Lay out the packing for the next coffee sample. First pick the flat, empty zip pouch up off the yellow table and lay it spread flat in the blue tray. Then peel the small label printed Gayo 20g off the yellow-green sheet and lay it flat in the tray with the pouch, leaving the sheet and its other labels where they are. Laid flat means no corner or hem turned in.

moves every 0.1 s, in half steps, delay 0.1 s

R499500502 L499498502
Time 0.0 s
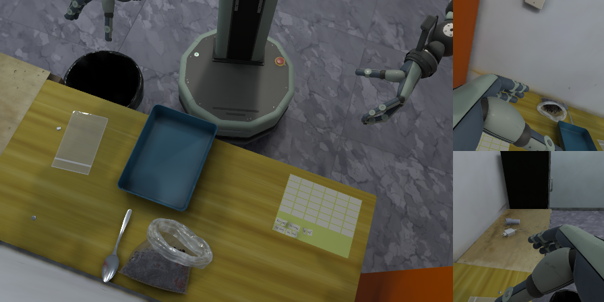C571 R443676380459561432414498550081t513490603i518589604m503590605r489590602e473605436 L586670340405532496493492599081t513510603i518411604m503411605r489410602e664662429

R497504500503496500500t500503501i500497501m500496500r500496500
R497512498508490499500t500507501i500493501m500493500r500493500
R495524494515484496500t500510501i500490501m500490500r500490500e488504499
R496534489522478497500t500511500i500489500m500489500r500490500e487504498
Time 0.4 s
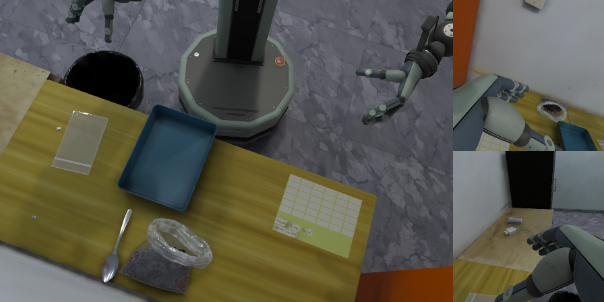C571 R443678379463564433411497546078t513494604i518584606m503585605r490585602e472605436 L587670340405532496493492599081t513510603i518411604m503411605r489410602e664662429

R495536486525474496500t500511500i500490500m500489500r500489500e482506497
R495538486525472496500t500511500i500490500m500489500r500489500e476506499
R494536488522470497500t500511500i500489500m500489500r500489500e470508500 L498498503
R496536489522470497500t500502500i500501500m500499500r500495500
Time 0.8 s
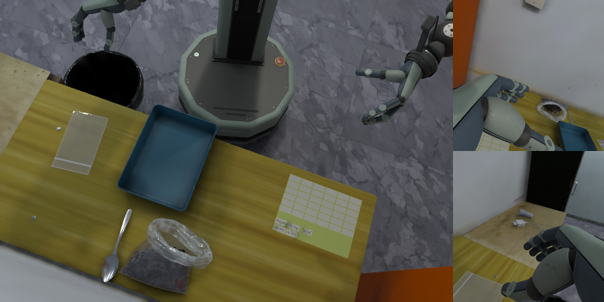C571 R442686376477576439404492527051t513508605i518571606m503571605r490571602e468606436 L586670340405532496493492599081t513510603i518411604m503411605r489410602e664662429

R497536488522470497500t500510499i500496499m500498499r500495500
R495536486522468497500t500500499i500498500m500498500r500499500
R495534486521468498500t500503500i500495500m500495500r500496500
R494532488518468499500t500501500i500496500m500496500
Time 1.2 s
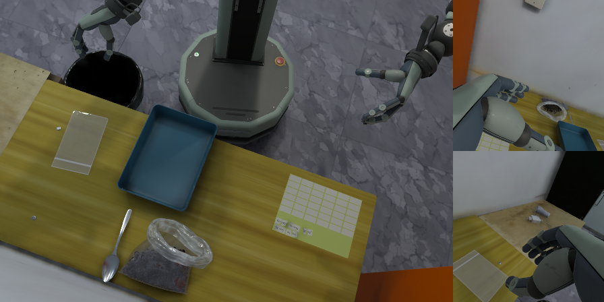C571 R442694373492586449400492503041t513514604i518566605m503567605r490566602e459609436 L586670340405532496493492599081t513510603i518411604m503411605r489410602e664662429

R494532488518468499500t500508500i500496500m500499500
R494532488518466499500t501519496i500490498m500496499
R494532488517466500500t500499500i500499500m500500501
R492530487517466500500t500495501i500502500m500499500
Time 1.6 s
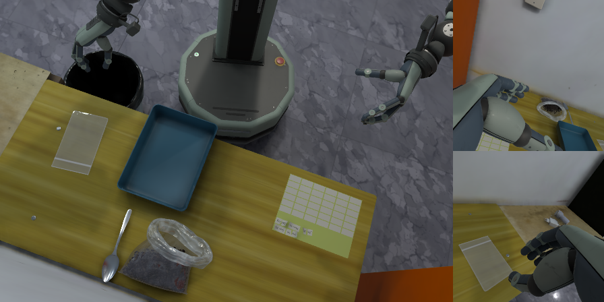C571 R442702370503592461403494478024t513525603i518559605m503563605r490563602e449614437 L586670340405532496493492599081t513510603i518411604m503411605r489410602e664662429

R491532488516464502500
R491532488514464501500
R491532488513464502500
R490530487513464502500e454544511
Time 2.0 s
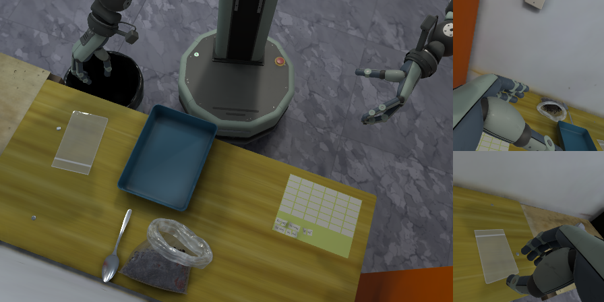C571 R441709368511596473412497453034t513516605i518563605m503563605r490563602e439621440 L586670340405532496493492599081t513510603i518411604m503411605r489410602e664662429

R487532488513464502500e460542510
R486534489512464504500e474532505
R486534489511464506500
R486532489511462506500
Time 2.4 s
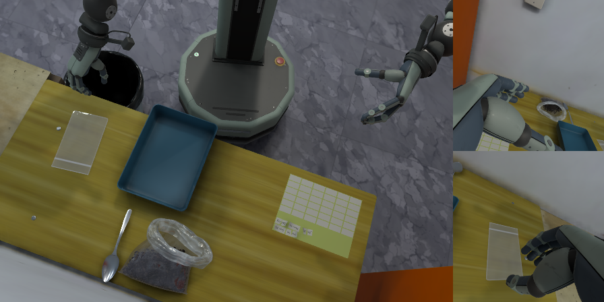C571 R438716365515598485427501432034t513516605i518563605m503563605r490563602e431629442 L586670340405532496493492599081t513510603i518411604m503411605r489410602e664662429

R484534488510462507500
R483536490510464507500
R480536490510464507500
R480536490508464509500
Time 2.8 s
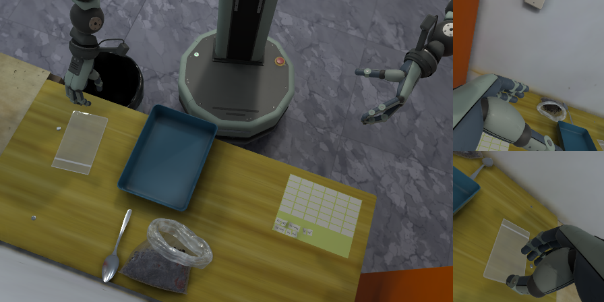C571 R435724363513599496448503415034t513516605i518563605m503563605r490563602e426635442 L586670340405532496493492599081t513510603i518411604m503411605r489410602e664662429

R479538492507464510500
R478538493509464512500
R480534493507470510500
R485524494504476508500
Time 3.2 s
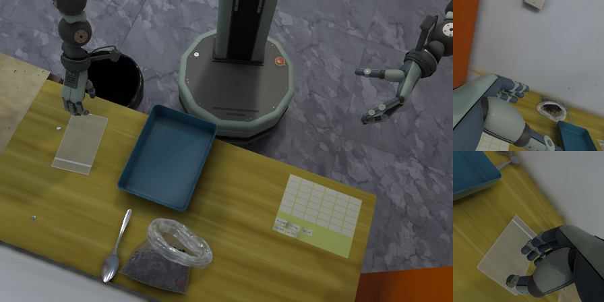C571 R430732361505600505471506405034t513516605i518563605m503563605r490563602e424640439 L586670340405532496493492599081t513510603i518411604m503411605r489410602e664662429

R491514498502486504500
R496504502500494503500
hold
R500498503500500500500
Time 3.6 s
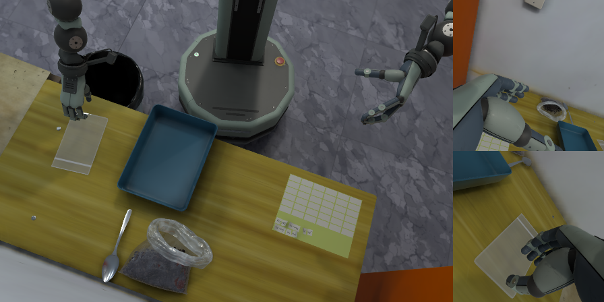C571 R428735360501600507479507402034t513516605i518563605m503563605r490563602e424642437 L586670340405532496493492599081t513510603i518411604m503411605r489410602e664662429

hold
hold
R499512502
R495534504
R491556506500502500500e486538485
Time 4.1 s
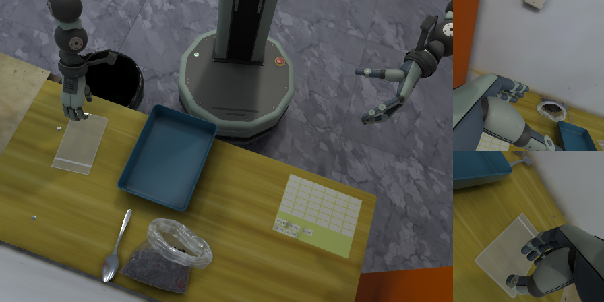C571 R428737360501600507479507402034t513516605i518563605m503563605r490563602e423643436 L586670340405532496493492599081t513510603i518411604m503411605r489410602e664662429

R488568506e485546484
R490564507500502500500
R494546505
R496530505
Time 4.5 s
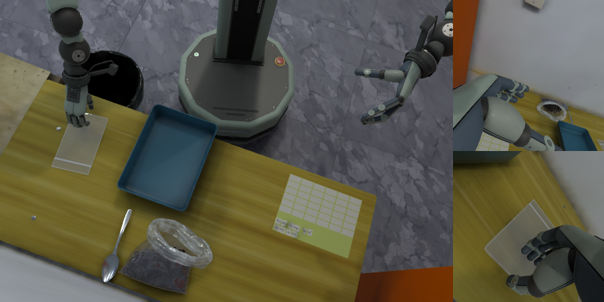C571 R426750361502600507478507403034t513516605i518563605m503563605r490563602e421650433 L586670340405532496493492599081t513510603i518411604m503411605r489410602e664662429

R500520503
R502514504
R501514506i500502501m500501501
hold
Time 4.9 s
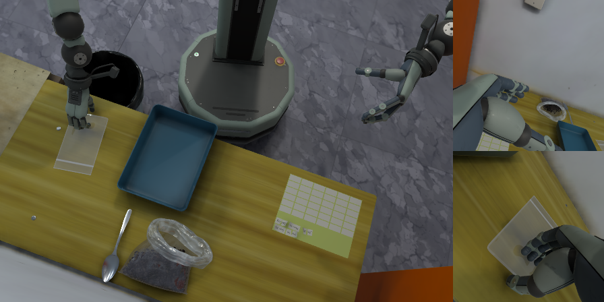C571 R425752361501600505478505403033t513516605i517561604m503562604r490563602e420653432 L586670341405532496493492599081t513510603i518411604m503411605r489410602e664662429

hold
R500512510i501504502
R505508524i501505502m500503502
R511506538
R516506549i501503501
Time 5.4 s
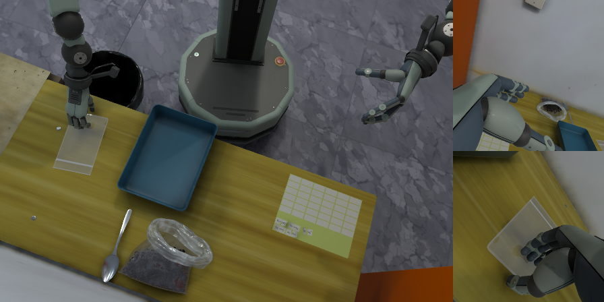C571 R426752361501600505478505403034t513516605i517563606m503563605r490563602e420653433 L586670340405532496493492599081t513510603i518411604m503411605r489410602e664662429

R516508552i501501500m500501500
R518508553
R518510553502500501500i500499499e499488522
R516514552488498503500i500497499m500499500e500486520
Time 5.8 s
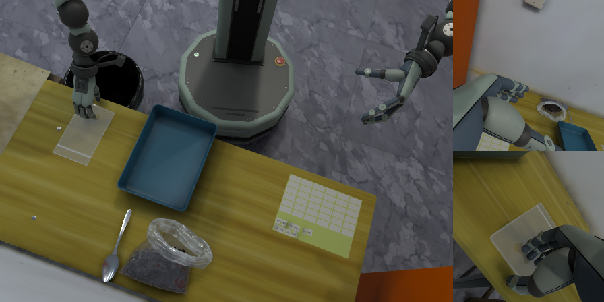C571 R429752370501600505478505403037t513516605i518566606m504565606r490563602e419652440 L586670341405532496493492599081t513510603i518411604m503411605r489410602e664662429

R516518549474498505500m500499500e498494519
R514520545467500508500i500497500m500499500e492514514
R511520538465500507500i500497500e486540509
R507520528465500507500e479572514
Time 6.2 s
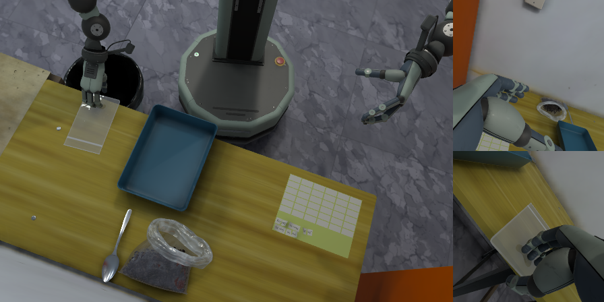C571 R433753378497599487479487403036t513516605i518564605m503564605r490563602e418650443 L586670341405532496493492599081t513510603i518411604m503411605r489410602e664662429

R503522520464500508500m500498501e475596524
R499522514464500508500i500497500
R499522512464500508500m500496501
R498522509463500510500m500495500
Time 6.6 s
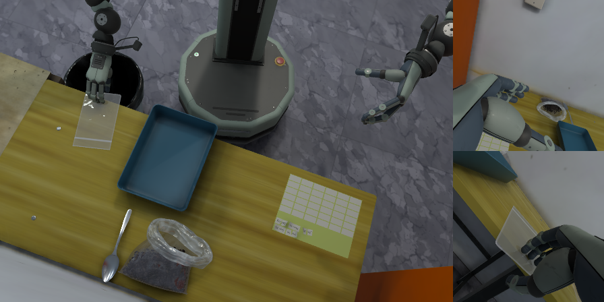C571 R433755380492591460480459411037t513516605i518564605m503566606r490563602e414667448 L586670340405532496493492599081t513510603i518411604m503411605r489410602e664662429

R497522508466500509500i499496499m500494499
R498518506480502507500
R499512504m500493499
R500510503501500498500
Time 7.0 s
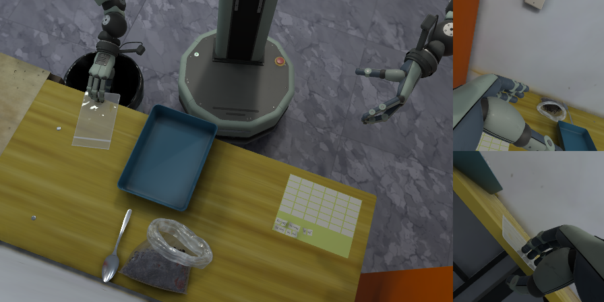C571 R433756380486578439483438424037t513516605i518564605m503566606r490563602e415688460 L586670341405532496493492599081t513510603i518411604m503411605r489410602e664661429

Ri500495500m500492499
R499510504
Rm500492498
Rm500491498
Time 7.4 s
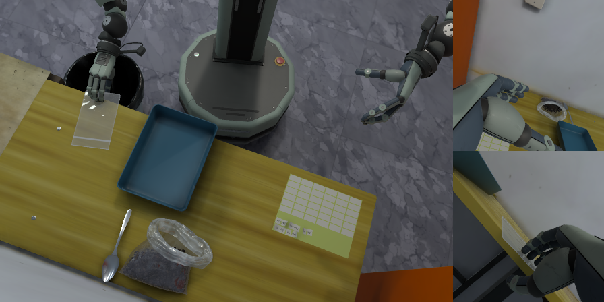C571 R433756380486578439482437424036t513516605i518563605m503565606r490563602e415688460 L586670340405532496493492599081t513510603i518411604m503411605r489410602e664661429

hold
Ri500495499
Rt500502500m500495499r500498500
R502506501t500503500i500498500m500497500r500495500
R500500500t500507499i500496500m500497500r500495500
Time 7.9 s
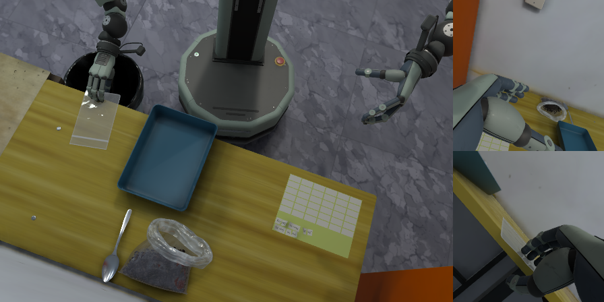C571 R433756380486578439482437424034t513517605i518563605m503564605r490562602e415688460 L586670340405532496493492599081t513510603i518411604m503411605r489410602e664661429

R500496497t500507498i500495499m500497499r500496500
R499496494t500507498i500494499m500496499r500497500
R499496494t500506499i500494499m500496499
R498496496t500503500i500496500m500498500r500498500
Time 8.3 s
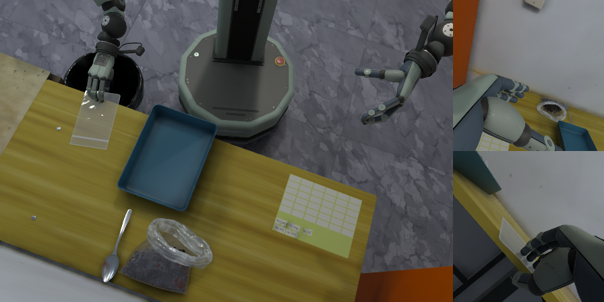C571 R432756379486579440482438423023t513524603i518559605m503561605r490557602e414687459 L586670340405532496493492599081t513510603i518411604m503411605r489410602e664662429

R500496497t500495502i500502501m500500501
R501494498t500497502i500499501m500498501r500496500
R501492498t500501501i500496500m500496500r500495500
R500490500t500504500m500495500r500495500
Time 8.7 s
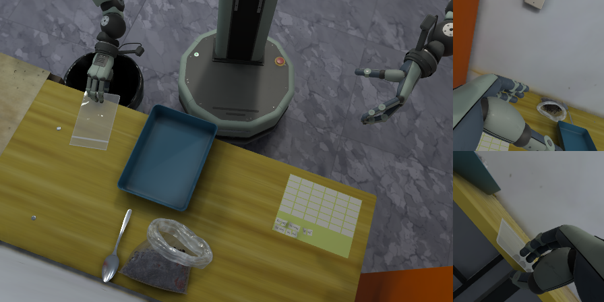C571 R432755379486579440482438423023t513523605i518558606m503559606r490554602e414686459 L586670340405532496493492599081t513510603i518411604m503411605r489410602e664662429

R502490501t500505500i500495500m500495500r500495500
R502490501t500504500i500496500m500495500r500495500
R502488501t500504500i500496500m500495500r500494500
R502488501t500505500i500495500m500495500r500494500
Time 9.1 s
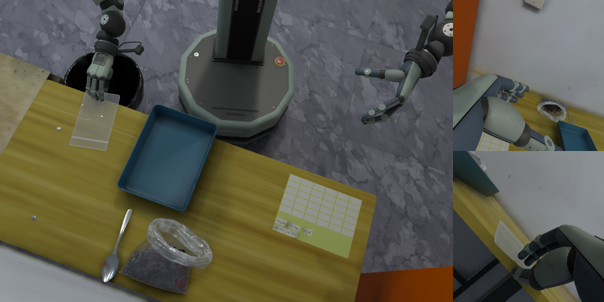C571 R432753378486579440482438423012t513528605i518552605m503552605r490548602e414684458 L586670340405532496493492599081t513510603i518411604m503411605r489410602e664662429

R500490503i500495500m500495500r500494500
R500488503t500505500i500495500m500494500r500494500
R502482501503498500500t500505500i500495500m500494500r500495500
R501474498t500505500i500495500m500494500
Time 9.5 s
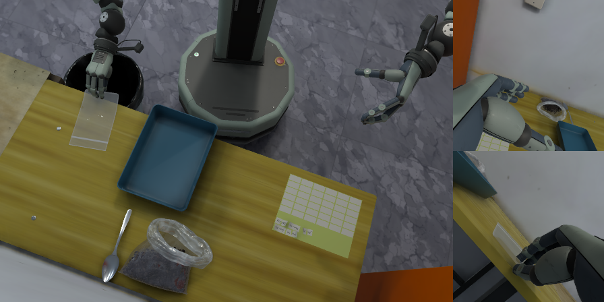C571 R432750379487579440482439423000t513533605i518546605m503546606r489541603e414681456 L586670340405532496493492599081t513510603i518411604m503411605r489410602e664662429

R498462493503500500500t500505500i500494499m500494500
R497452488506500499500t500507499i500493498m500494499
R494442481t500507498i499495499m500498499
R491442478503500500500t501513496i499493497m501497498
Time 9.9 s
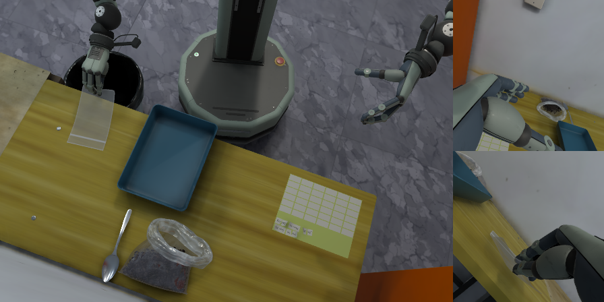C571 R432742376487581443483442421000t513534606i519544606m503541606r490538603e414670449 L586670340405532496493492599081t513510603i518411604m503411605r489410602e664662429

R494460485503502500500t501518494i498489496m501494497
R498482496
hold
hold
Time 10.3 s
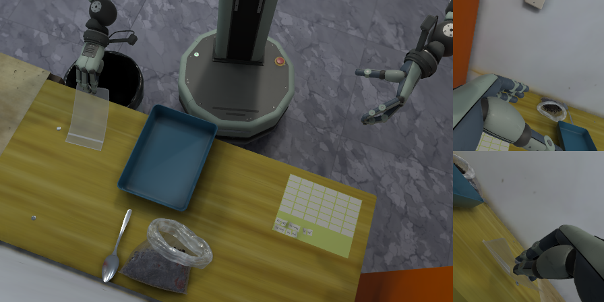C571 R431735374487582444482443420000t512534606i517543606m503541606r490538603e417657442 L586670340405532496493492599081t513510603i518411604m503411605r489410602e664662429

hold
Rt502518494
hold
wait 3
R502478491
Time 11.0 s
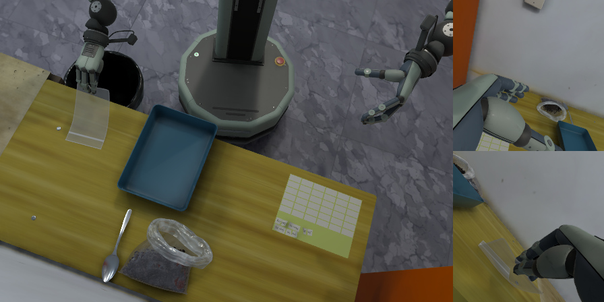C571 R431735374487582444482443420000t512534606i517543606m503541606r490538603e416657442 L586670340405532496493492599081t513510603i518411604m503411605r489410602e664662429

R501454478497502500500e516452485
R501426466497504500500e538418466
R502410457497506500500e563392445
R509400452496506502500e593378429
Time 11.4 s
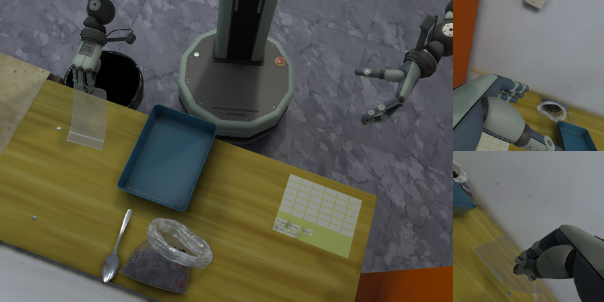C571 R430727370486581444481442421000t512534606i517543606m503541606r490538603e420648439 L586670340405532496493492599081t513510603i518411604m503411605r489410602e664662429

R519406447496508502500e617386427
R539420441496508502500e627402433
R558436439494506501500e638422438
R566462445496504499500e636446442
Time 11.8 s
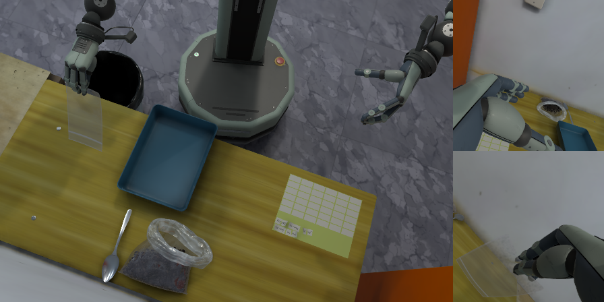C571 R434708358482580442477440424000t512534606i517543606m503541606r490538603e443624425 L586670340405532496493492599081t513510603i518411604m503411605r489410602e664662429

R566484455497504500500e638464446
R564494461
R562496464498504499500
R559496464
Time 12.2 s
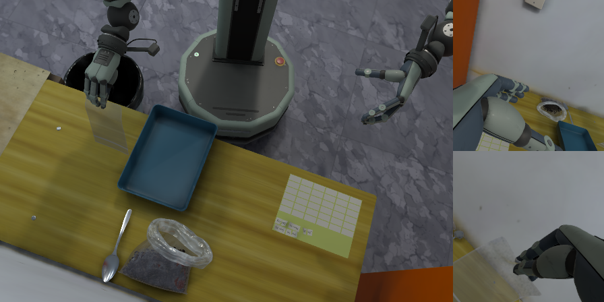C571 R448703347480578441476438425000t512534606i517543606m503541606r490538603e471615414 L586670340405532496493492599081t513510603i518411604m503411605r489410602e664662429

R558496466497504500500
R567498457497506500500e586526469
R579496444496506499500e558530469
R571506431496506499500e535538463
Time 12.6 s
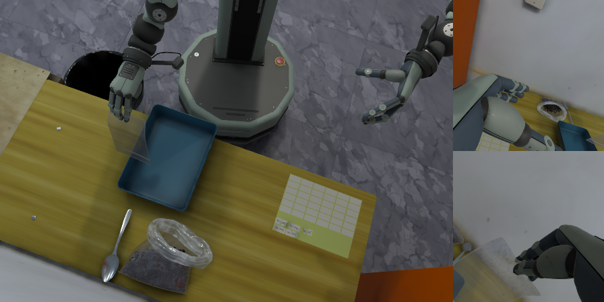C571 R462703339479578441475437426000t512534606i517543606m503541606r490538603e494618408 L586670340405532496493492599081t513510603i518411604m503411605r489410602e664662429

R553524425497504500500e513548452
R530554440e504564441
R512580467e501578436
R511586516500500500500e490578443
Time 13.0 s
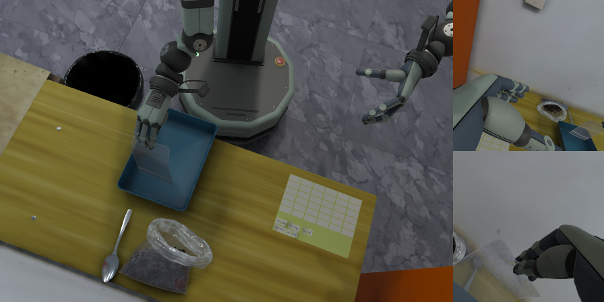C571 R475708324477577440473436428000t512534606i517543606m503541606r490538603e498627399 L587670340405532495492492599081t513510603i518411604m503411605r489410602e664662429

R519578559501500498500e499574454
R524566578504500498500e525568466
R527562575507500498500e552566477
R521562566511500496500e546560485
